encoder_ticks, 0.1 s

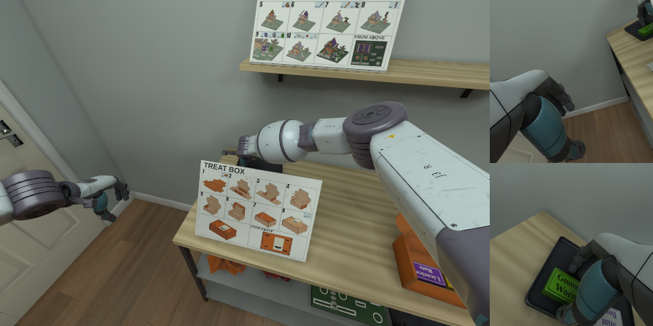R joints 96 14 -122 67 55 -50 90, 870 -24 34, 1 0 -100, 98 -20 1, 68, tips 21 14 153, 30 102 155, 6 102 154. L joints 91 89 -101 128 43 -47 58, 532 423 177, 6 0 -100, -100 0 -6, 60, tips 21 -18 153, 30 -98 154, 6 -98 154. Torso joints 556. Base. Camera 130 -1 706, 76 -1 -65, -1 -100 0
3140,2203,665,2807,2674,1483,3074,68,21,14,153,30,102,155,6,102,154,3081,3063,903,3499,2533,1511,2708,60,21,-18,153,30,-98,154,6,-98,154,556,0,0,2048

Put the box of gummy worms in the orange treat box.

3125,2197,665,2789,2668,1490,3072,68,22,14,153,30,102,155,6,102,154,3081,3059,903,3495,2535,1511,2707,61,22,-17,153,30,-99,154,6,-98,154,556,0,0,2048
